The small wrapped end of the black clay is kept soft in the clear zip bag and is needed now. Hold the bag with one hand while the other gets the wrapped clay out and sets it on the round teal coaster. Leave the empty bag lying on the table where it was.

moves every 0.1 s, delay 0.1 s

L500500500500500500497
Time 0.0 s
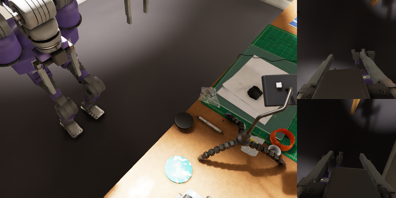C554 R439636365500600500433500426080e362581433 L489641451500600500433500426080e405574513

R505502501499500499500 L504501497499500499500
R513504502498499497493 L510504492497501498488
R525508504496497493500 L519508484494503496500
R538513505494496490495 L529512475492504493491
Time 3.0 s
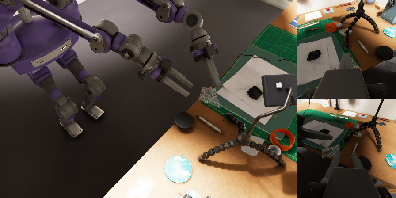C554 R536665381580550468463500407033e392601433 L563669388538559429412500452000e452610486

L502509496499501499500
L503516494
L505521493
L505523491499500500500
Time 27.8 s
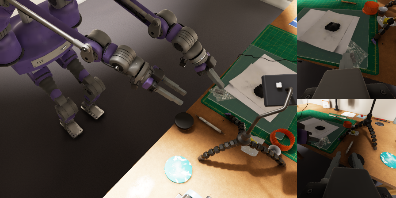C554 R530668374583547470466500406033e390600430 L572684399566570471460500408000e451615479

L500508500
hold
hold
L501496500
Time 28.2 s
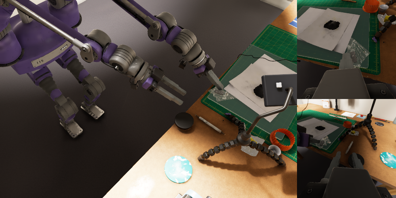C554 R530668374583547470466500406033e390600430 L572686400566569471460500408000e451616479

L500490499
L500490498
L499496498
L499503498
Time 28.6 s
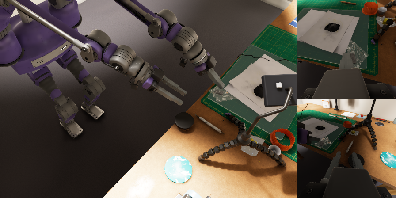C554 R530668374583547470466500406033e390600430 L572683399566570471460500408000e451615479

L499508499
L500509500
L500509500
hold
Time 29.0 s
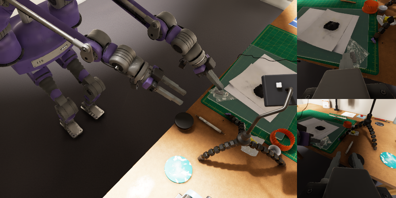C554 R530668374583547470466500406033e390600430 L572686399566570471460500408000e451616478

L500503500
hold
hold
L500503500495500503500
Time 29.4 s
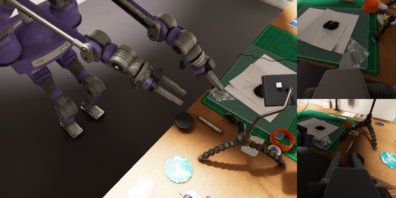C554 R530668374583547470466500406033e390600430 L572686399566569471460500408000e451616478

L500504500490500505500
L501503501488500506500
L501503501488500506500
L500503499
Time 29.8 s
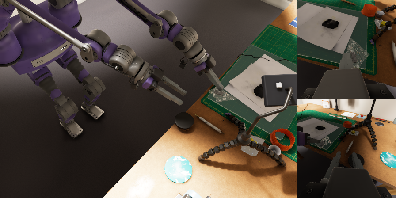C554 R530668374583547470466500406033e390600430 L572686399562568461460485410000e451614480

L500503498501500501510
L499503497504501499507
L499503496504500499510
L499503497504500499500
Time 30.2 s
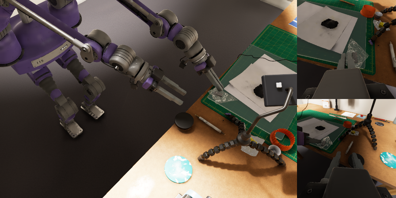C554 R530668374583547470466500406033e390600430 L571686398562568460460484410005e452614481

L499503496503500500511
L500503498502500500500
hold
L500503499
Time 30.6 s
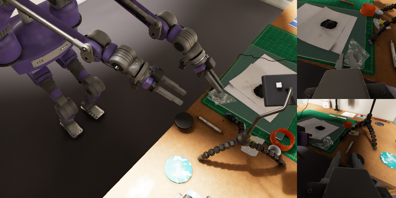C554 R530668374583547470466500406033e390600430 L571686397563568463460488409014e451615480

hold
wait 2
L501500500
L501496500500500501497
L500492500500502500500
